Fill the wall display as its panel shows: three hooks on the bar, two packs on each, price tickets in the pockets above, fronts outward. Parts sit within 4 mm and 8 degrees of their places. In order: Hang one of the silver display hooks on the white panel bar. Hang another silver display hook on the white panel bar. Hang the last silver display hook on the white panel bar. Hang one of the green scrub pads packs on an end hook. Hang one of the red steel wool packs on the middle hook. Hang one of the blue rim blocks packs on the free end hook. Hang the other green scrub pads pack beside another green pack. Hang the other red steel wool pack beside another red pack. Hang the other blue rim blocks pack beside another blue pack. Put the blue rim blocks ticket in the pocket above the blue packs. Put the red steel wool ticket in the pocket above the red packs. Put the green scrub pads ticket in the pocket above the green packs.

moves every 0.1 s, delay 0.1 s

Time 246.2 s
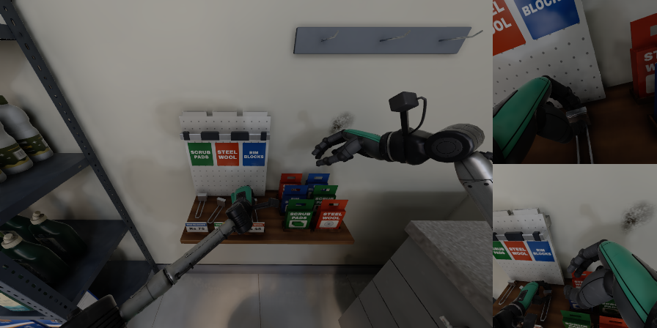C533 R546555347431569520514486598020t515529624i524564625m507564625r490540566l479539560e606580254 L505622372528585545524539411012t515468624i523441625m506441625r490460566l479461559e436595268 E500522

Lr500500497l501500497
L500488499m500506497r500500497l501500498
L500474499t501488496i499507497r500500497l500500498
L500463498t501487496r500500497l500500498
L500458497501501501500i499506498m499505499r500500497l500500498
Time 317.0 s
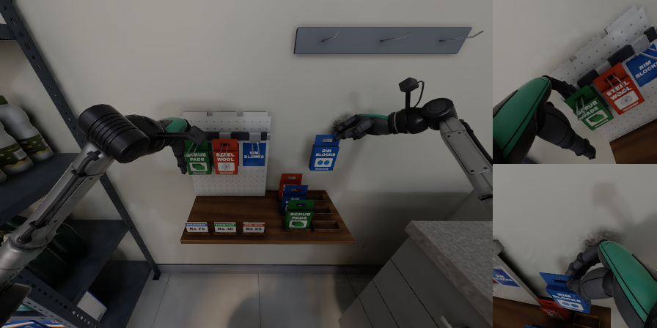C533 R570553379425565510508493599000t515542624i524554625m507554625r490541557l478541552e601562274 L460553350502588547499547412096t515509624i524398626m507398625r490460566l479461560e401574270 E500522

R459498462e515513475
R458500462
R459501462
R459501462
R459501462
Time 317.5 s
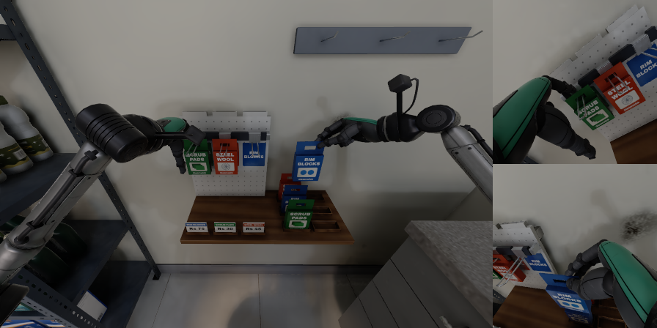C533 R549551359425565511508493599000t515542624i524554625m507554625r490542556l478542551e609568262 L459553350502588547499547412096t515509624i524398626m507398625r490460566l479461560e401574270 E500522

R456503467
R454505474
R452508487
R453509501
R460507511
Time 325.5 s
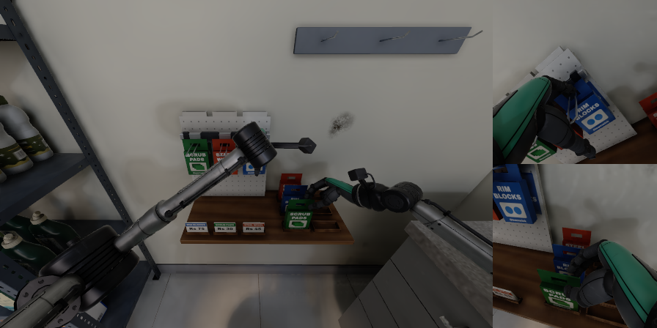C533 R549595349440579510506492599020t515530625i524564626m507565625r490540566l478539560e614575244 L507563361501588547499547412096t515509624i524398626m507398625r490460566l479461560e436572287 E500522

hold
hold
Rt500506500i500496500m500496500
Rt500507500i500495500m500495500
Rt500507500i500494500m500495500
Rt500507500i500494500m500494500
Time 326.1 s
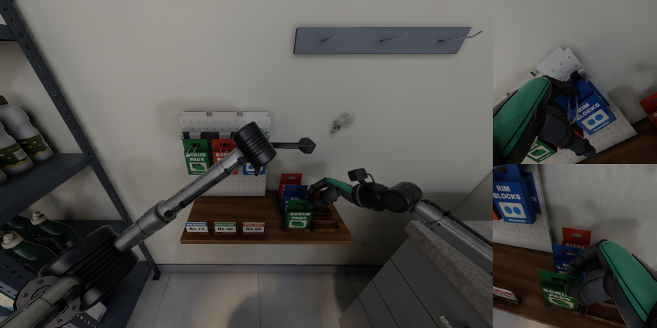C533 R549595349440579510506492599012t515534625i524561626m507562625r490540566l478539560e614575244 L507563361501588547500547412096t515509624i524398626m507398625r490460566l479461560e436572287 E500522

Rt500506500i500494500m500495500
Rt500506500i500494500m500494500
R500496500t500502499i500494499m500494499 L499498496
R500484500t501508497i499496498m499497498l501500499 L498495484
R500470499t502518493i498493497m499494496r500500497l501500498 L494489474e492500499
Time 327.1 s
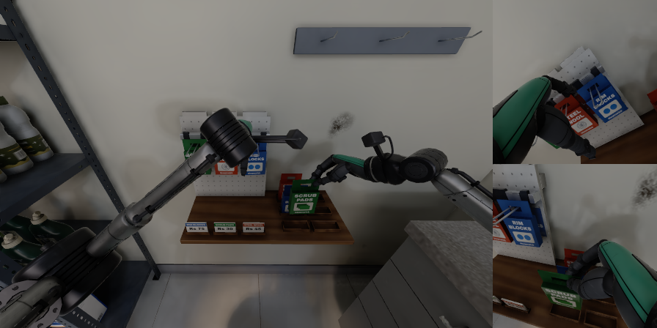C533 R549572348440579510506491599000t514542624i523554625m507554625r490540563l479539556e615569249 L495553350501588547500547412096t515509624i524398626m507398625r490460566l479461560e427572285 E500522

R486453499r500500497l500500498 L445499501e457502480
R470467498 L445499501
R456482497r500501497l500500498 L445499500499500500500
R448494497 L445501500499501499500
R446500497 L446504499498501496500
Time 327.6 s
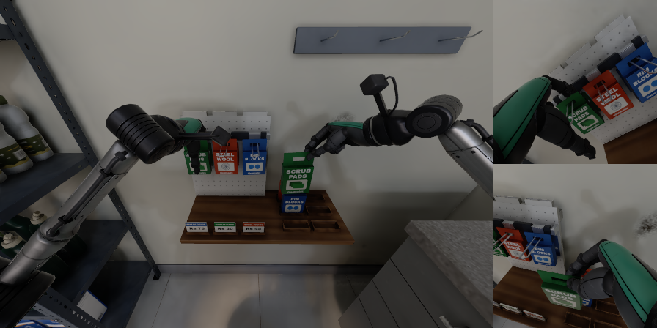C533 R537552347440579510506492600000t514542624i523554626m508554625r490540558l479539553e609565263 L465553350501588547499547412096t515509624i524398626m507398625r490460566l479461560e405574273 E500522

R446502497t504524489r500501499l500501499 L449510496496501492500
R447502497 L455515493494502489500
R447502497 L467519491493502486500
R447503497r499501499l500501499e468500523 L478521490492502484500e486506467
R447503497e467498522 L485523490492503483500
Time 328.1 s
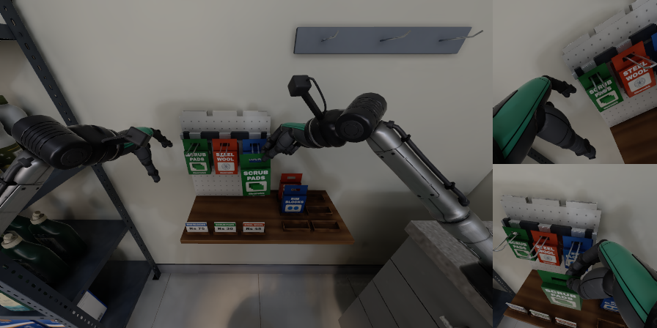C533 R508553346440579510505492600000t515542624i523554626m508554625r490541557l479540551e593568277 L441559347517590539504539408096t515509624i524398626m507398625r490460566l479461560e389576253 E500522

R447502497 L487524490492503483500
R447502497 L488524490491503484500
R448502498 L489523490491503484500
R450503501 L489524490492503483500
R455503506 L489523491492502484500
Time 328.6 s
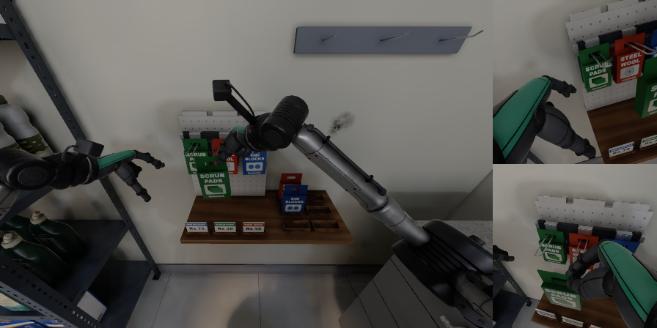C533 R479554344440579510505492600000t515542624i523554626m508554625r490542556l478541551e573567288 L435572341547585523508522403096t515509624i524398626m507398625r490460566l479461560e387582239 E500522

R466502512 L491519492493502487500
R478502513 L494514494495502491500
R491501508 L498507497
R499500503 L500501499499500499500
R501500500e502497500
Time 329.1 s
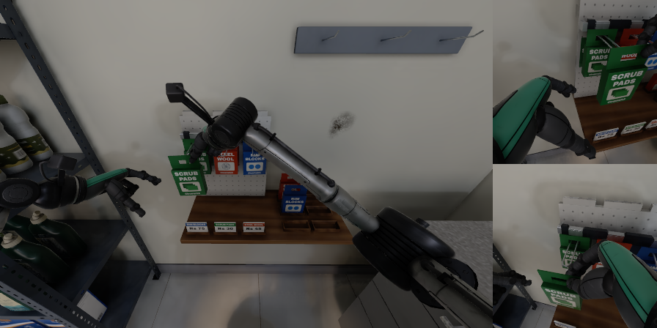C533 R462556349440580510505492600000t515542624i523554626m508554625r490542556l478541551e559564291 L431581337564575514509511401096t515509624i524398626m507398625r490460566l479461560e390587232 E500522

hold
L500500500
R500500502499501501500 Lt500496500i500502500m500505500
R501499507498501503500 Lt500490500i500507500m500510500
R501499511498501504500 Lt500488500i500510499m500513500
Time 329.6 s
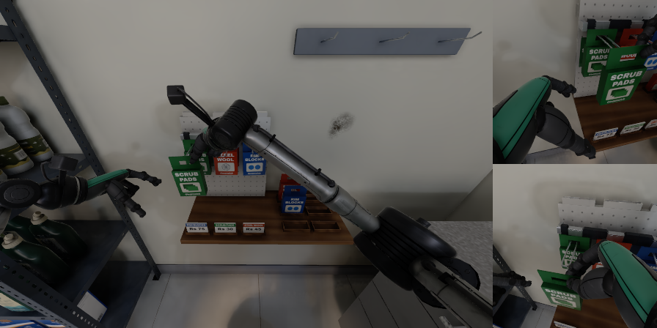C533 R462556349440579510506492599000t515542624i523554626m508554625r490542556l478541551e560564292 L431581337564575513509510401094t515508624i524399626m507399625r490460566l479461560e390587232 E500522

R501499513498501504500 Lt500489500i500510500m500513501
R501499514 Lt500488500i500511500m500512500
R501500514 Lt500487500i500512500m500512500
R500502513 Lt500488500i500511500m500512500
R500504512 Lt500490500i500511500m500512500
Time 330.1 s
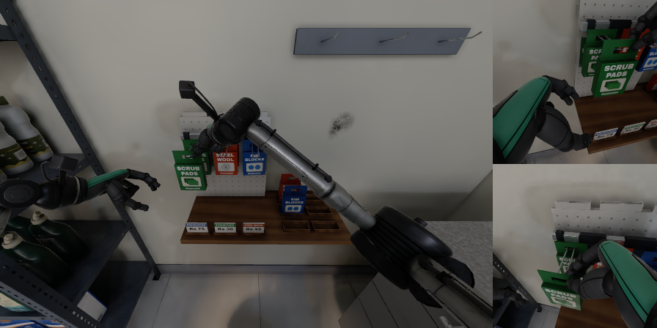C533 R463556356436576508507495600000t515542624i523554626m508554625r490542556l478541551e558564292 L431581337564575513509510401055t515488625i523417626m507419625r490460566l479461560e390587232 E500522

R500504509 Lt500491500i500512500m500512500
R500502504 Lt500491500i500512500m500505500
Lt500492500i500506500m500505500
Lt500496500i500504500
Lt500499500m500502500
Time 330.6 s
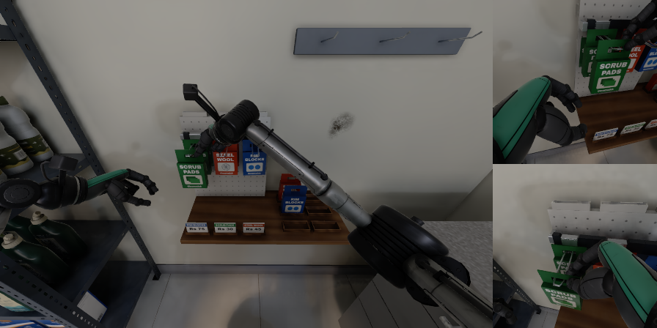C533 R462558360436576509507495600000t515542624i523554626m508554625r490542556l478541551e557563292 L431581337564575513509510401024t515473625i523434626m507434625r490460566l479461560e390587232 E500522

Rt502516494i499492497m498492496r500501500
Rt501504499i500498499m499498499r500501500 Lt500498500
Rt500499500i500501500m500501500r500499500 Lt500498500
Rt500499500i499502500m501502500r500499500
Rt500499500i499502500m501502500
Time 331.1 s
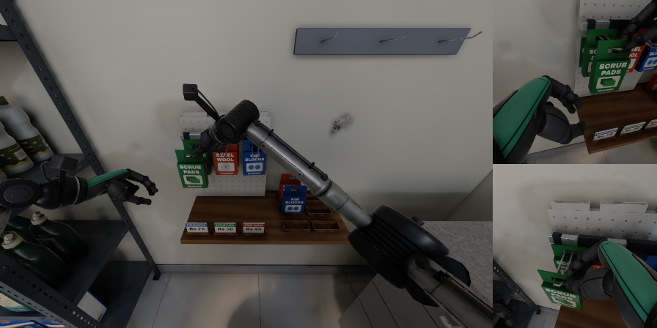C533 R462558360436576509507495600000t515540625i524555626m507556625r490542556l478541551e557563292 L431581337564575513509510401020t515471625i523435626m507435625r490460566l479461560e390587232 E500522

Rt500498500i500502500m501502500
Rt500493500i500506500m500506500r500499502l500499501
Ri500504500m499504500r500499506l500499503
Ri500503500l501498506
Rm499500500l501499505
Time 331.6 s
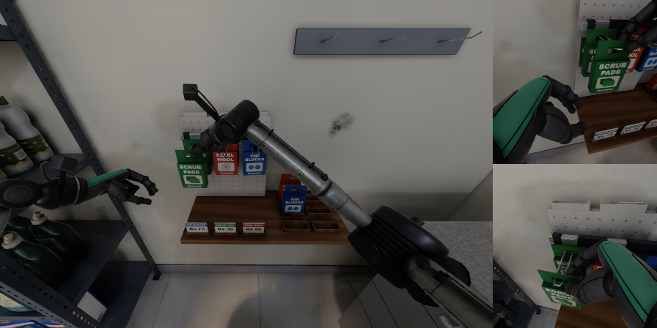C533 R462558360436576509507495600012t514534625i523561626m507561625r490541560l478540553e557563292 L431581337564575513509510401020t515471625i523435626m507435625r490460566l479461560e390587232 E500522

R502496500r500500502
R505486500r500500502l500500502
R513476499r500500502
R526475499r500500502l500500502
R537479500r500500502e525494500
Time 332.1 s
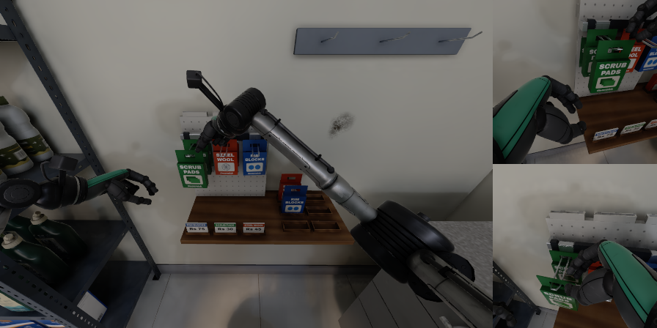C533 R466551360436576509507495600013t515533625i523561626m507561625r490541564l478539558e558561293 L431581337564575513509510401020t515471625i523435626m507435625r490460566l479461560e390587232 E500522

R545486501e531498497
R549493502l501500501e534502493
R551498502500500499500
R551500501501499499500
R551501501501499499500
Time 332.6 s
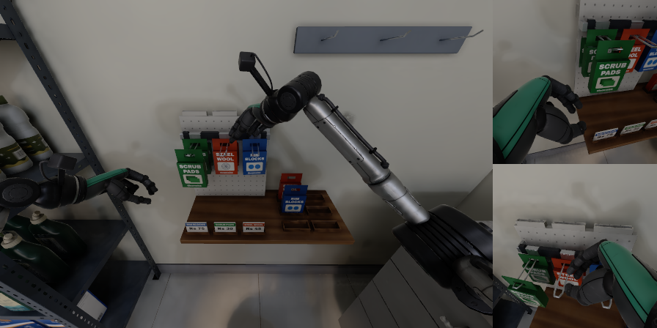C533 R494546361436577509507494600013t515533625i523561626m507561625r490541566l479539560e578562288 L431581337564575513509510401020t515471625i523435626m507435625r490460566l479461560e390587232 E500522

R551501502
R551501502500500499500
R550503503501500498500
R549507506
R547513511
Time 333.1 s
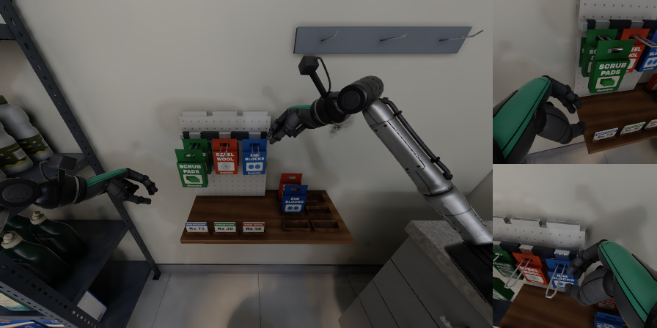C533 R519547362438578511507492599013t515533625i523561626m507561625r490541566l479539560e591564281 L431581337564575513509510401020t515471625i523435626m507435625r490460566l479461560e390587232 E500522

R544520516e517503485
R539525520e512503488
R535529523
R530533523
R525535522501500500500
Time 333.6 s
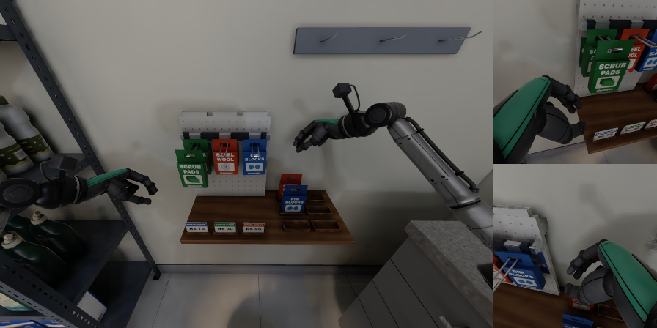C533 R541560373438578510507493599013t515533625i523561626m507561625r490541566l479539560e599566274 L431581337564575513509510401020t515471625i523435626m507435625r490460566l479461560e390587232 E500522

R520538520
R512540516
R505539512
R501534509
R500526506
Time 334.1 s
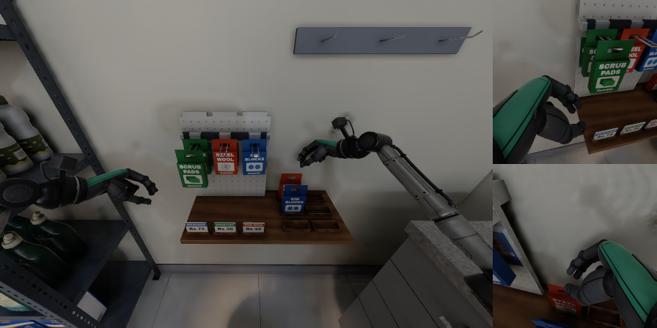C533 R548580382438578510506492599013t515533625i523561626m507561625r490541566l479539560e596571273 L431581337564575513509510401020t515471625i523435626m507435625r490460566l479461560e390587232 E500522

R500514503500500500500
hold
hold
R500499499
R500502499t500497499i501503499m500503500
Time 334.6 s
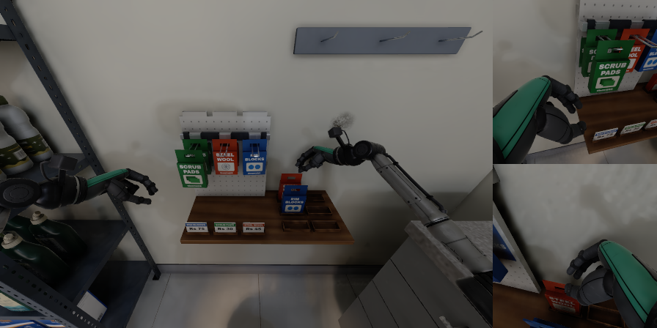C533 R548586383438578510506492599013t515533625i523561626m507561625r490541566l479539560e594573273 L431581337564575513509510401020t515471625i523435626m507435625r490460566l479461560e390587232 E500522

R500512500
R500519501i500503500
R500521500500500499500
R500517500
R500509500
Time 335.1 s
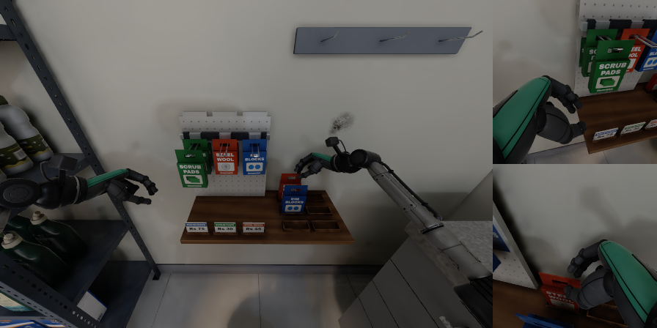C533 R548593383438578510506492599019t514530624i523565625m507564625r490541566l479539560e594576272 L431581337564575513509510401020t515471625i523435626m507435625r490460566l479461560e390587232 E500522

hold
hold
Rt501503500i500496500m500496500
Ri500495500m500495500
Rt500504501i500495500m500495500
Ri500495500m500495500
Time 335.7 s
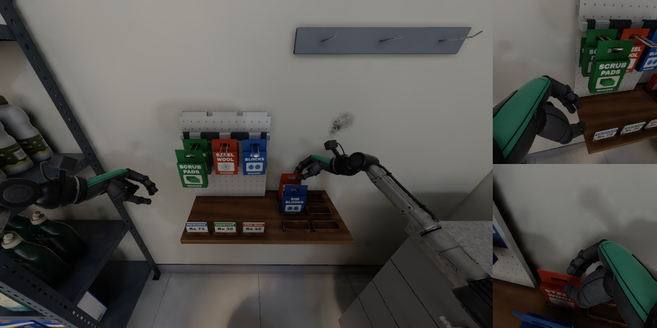C533 R548595383439578510506492599013t515533624i523561625m507560625r490541566l479539560e593576272 L431581337564575513509510401020t515471625i523435626m507435625r490460566l479461560e390587232 E500522

Rt500504500i500495500m500495500
Rt500506500i500495500m500495500
R500500499t500506500i500494500m500495500
Rt500505500i500495500m500496500
R500496500t500503499i500498499m499498499
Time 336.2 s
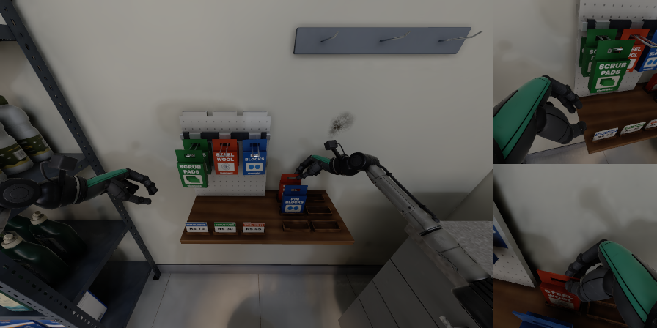C533 R548595383439578510506492599000t515538625i524554626m507553626r490541566l479539560e593576272 L431581337564575513509510401020t515471625i523435626m507435625r490460566l479461560e390587232 E500522

R500485500t501512495i499495497m499495496r500500499l500500499
R500470500t502521491i498492496m499491495r500500497l500500497
R500457500t503524489i497489495m499489494
R500450500r500500497l501500497e505480510
R500447500t503522490r500500497l501501498
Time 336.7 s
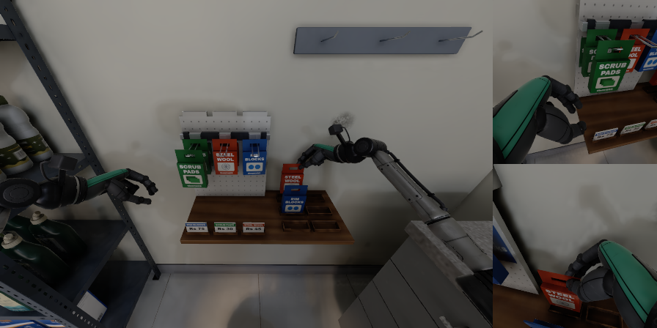C533 R548581383439578511507492599000t515541624i523553625m507553625r490541563l479539557e594573274 L431581337564575513509510401020t515471625i523435626m507435625r490460566l479461560e390587232 E500522

R500446499l501501498
R498446496r500500497l500500498
R495452488
R489466473r500501497l500500498
R483481460
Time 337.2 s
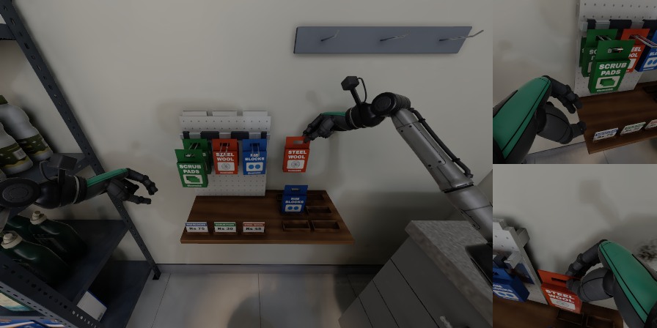C533 R547554379439578511507492599000t515541624i523553625m506553625r490540559l479540554e596562279 L431581337564575513509510401020t515471625i523435626m507435625r490460566l479461560e390587232 E500522

R481493453500499501500
R479499451r500501498l500501499e520508476
R477503451
R473503454
R465503461r499501499l500501499
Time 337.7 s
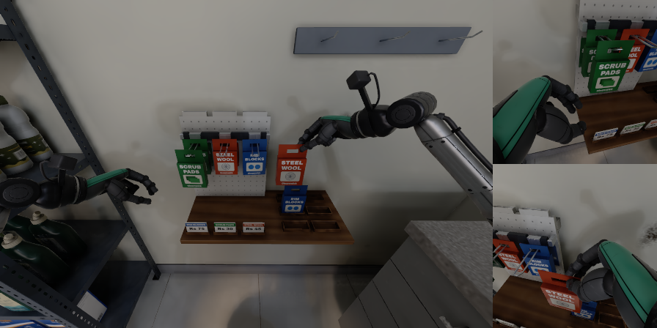C533 R536551354438578511507491599000t515541624i523553625m506553625r490542556l478541552e605565268 L431581337564575513509510401020t515471625i523435626m507435625r490460566l479461560e390587232 E500522

R458504471
R451505483
R448504493
R447504499
R448504502
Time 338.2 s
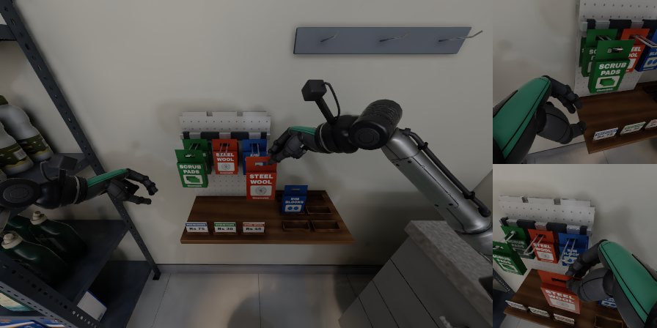C533 R509554344438578510506492599000t515541624i523553625m506553625r489543556l478542551e596569275 L431581337564575513509510401020t515471625i523435626m507435625r490460566l479461560e390587232 E500522

R451504504
R457503508
R466503513
R477503514
R490501508500500501500
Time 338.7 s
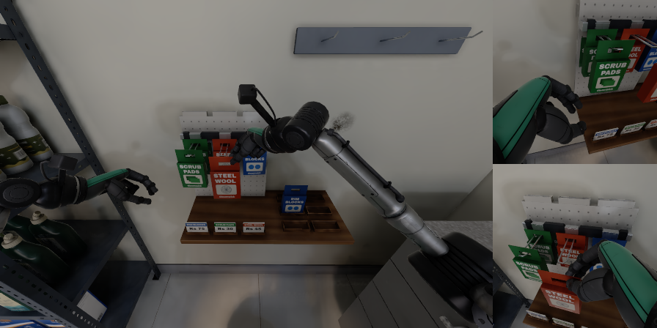C533 R488556348438578510506492600000t515541624i523553625m506553625r489543556l478542551e579569284 L431581337564575513509510401020t515471625i523435626m507435625r490460566l479461560e390587232 E500522

hold
hold
hold
R500500500
hold
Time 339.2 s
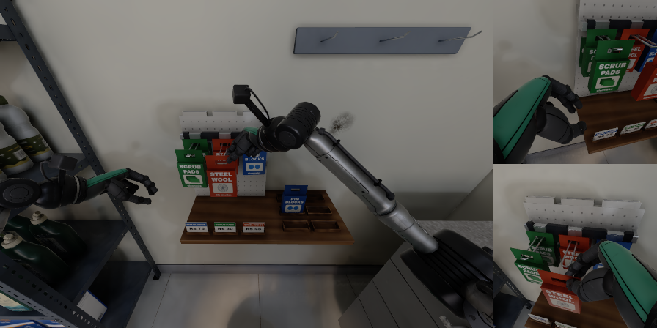C533 R487556349437577510506492600000t515541624i523553625m506553625r489543556l478542551e579569285 L431581337564575513509510401020t515471625i523435626m507435625r490460566l479461560e390587232 E500522

R500499505501499500500
R500499512502498501500e500496502
R500499516t502521491m499489494
R501499515501500501500
R500499513
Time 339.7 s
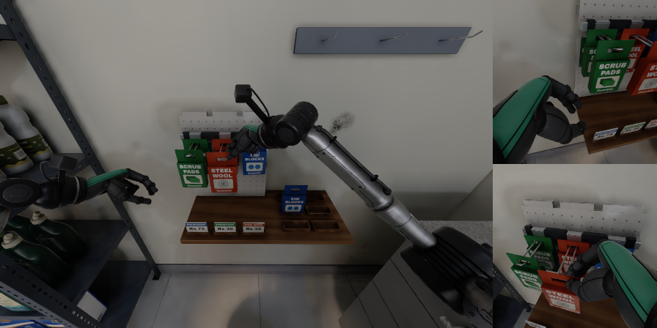C533 R487556355437577510504490599000t515541624i523553625m507552625r489543556l478542551e578568285 L431581337564575513509510401020t515471625i523435626m507435625r490460566l479461560e390587232 E500522

R500501512
R500503511
R500505510
R500504506
R500501502
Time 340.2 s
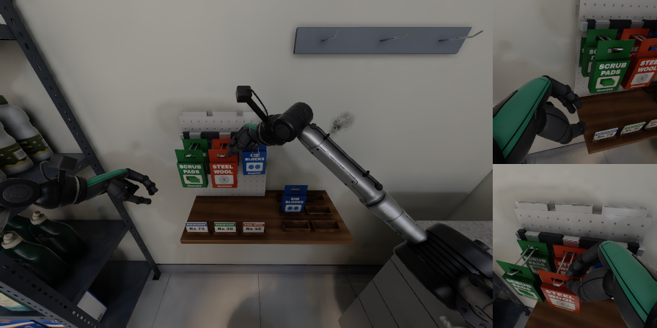C533 R487557360436576510504490599000t515541624i523553625m507552625r489543556l478542551e576568286 L431581337564575513509510401020t515471625i523435626m507435625r490460566l479461560e390587232 E500522

hold
hold
hold
R500500500t502519492i498490496m498490495
Rt501509497i499495498m499495498
Rt500499500i500501500m501500500
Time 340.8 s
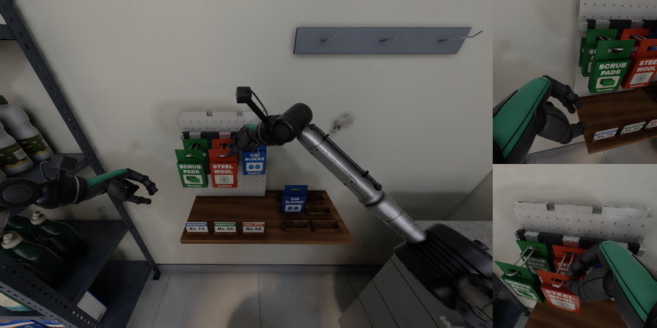C533 R487557361436576511504490599000t515541624i523553625m507553625r489543556l478542551e576568286 L431581337564575513509510401020t515471625i523435626m507435625r490460566l479461560e390587232 E500522

Rm500501500
Rt500499500i500502500m500502500
Rt500499500i500502500m500502500
Rt500497500i500504500m500504500
Rt500495500i500505500m500506500r500498504l501498504
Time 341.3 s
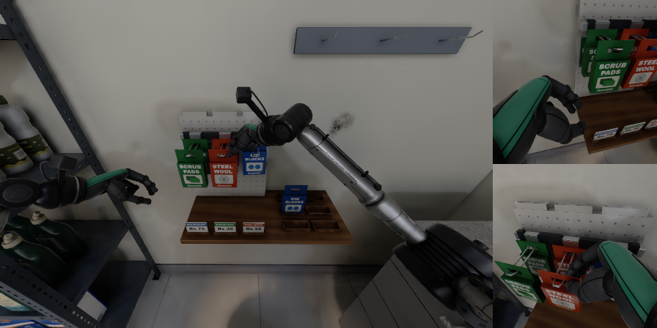C533 R487557361436576511504490599003t515538624i523556625m508555625r489543556l478542551e576568286 L431581337564575513509510401020t515471625i523435626m507435625r490460566l479461560e390587232 E500522

Rm499505500r500499504l500499503
Rr500498507l501498506
Ri500501500l500500503
R504491499r500500504l500500503
R509479499r500500502l500500502
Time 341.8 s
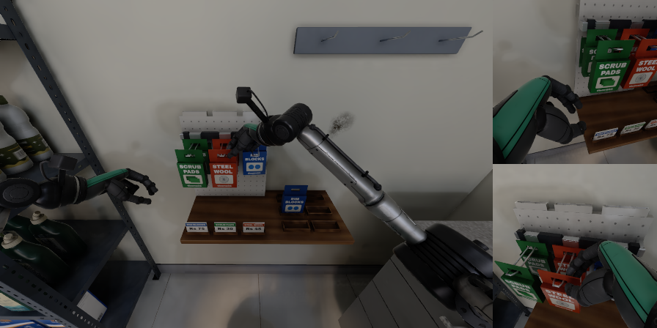C533 R487557361436576511504490599012t515533624i523560625m507561625r490540563l478539557e576568286 L431581337564575513509510401020t515471625i523435626m507435625r490460566l479461560e390587232 E500522

R521473500r500500502
R535475500
R546483501499500502500r500500501l501500501
R551492502499501504500e531500484
R553500503499501505500
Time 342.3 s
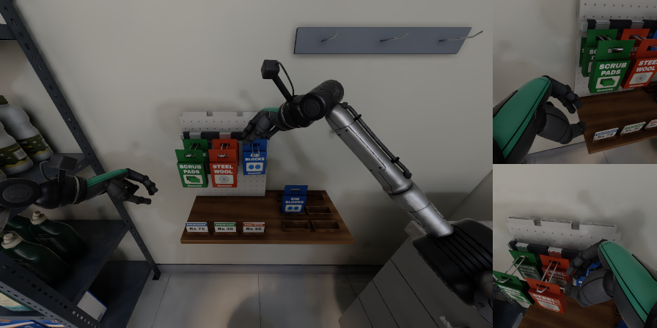C533 R501546361436576510505490599012t515533624i523560625m507561625r490540565l478539559e583564285 L431581337564575513509510401020t515471625i523435626m507435625r490460566l479461560e390587232 E500522

R554503502499501505500
R552510503499501504500
R550517504499501503500
R547526505499501502500
R542532505500500502500
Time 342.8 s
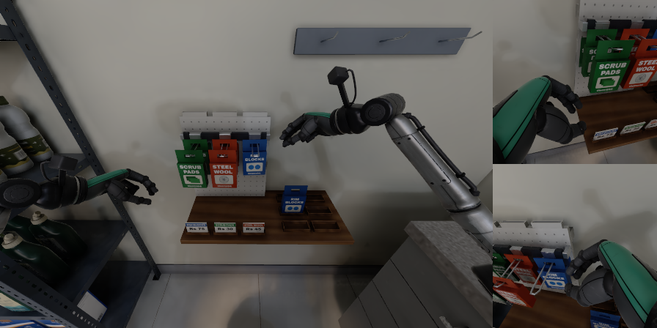C533 R529550363430570511508492599012t515533624i523560625m507561625r490540566l479539559e599568273 L431581337564575513509510401020t515471625i523435626m507435625r490460566l479461560e390587232 E500522

R536537504
R531540504
R522543503
R512545502
R505541501
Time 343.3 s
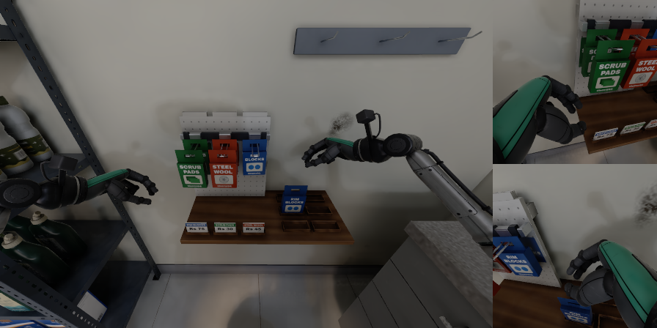C533 R547571365428569511508493599012t515533624i523560625m507561625r490540566l479539559e605574261 L431581337564575513509510401020t515471625i523435626m507435625r490460566l479461560e390587232 E500522

R501534500e501508491
R500522499
hold
hold
hold
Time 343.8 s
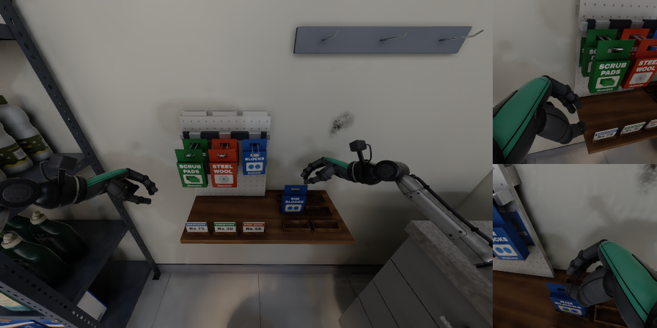C533 R549585365428569511508493599012t515533624i523560625m507561625r490540566l479539559e605578257 L431581337564575513509510401020t515471625i523435626m507435625r490460566l479461560e390587232 E500522

R500510500500500499500t500499500i500502500m500501500
R500521501t500496500i500504500m500504500
R500524501
R500519500
R500511499
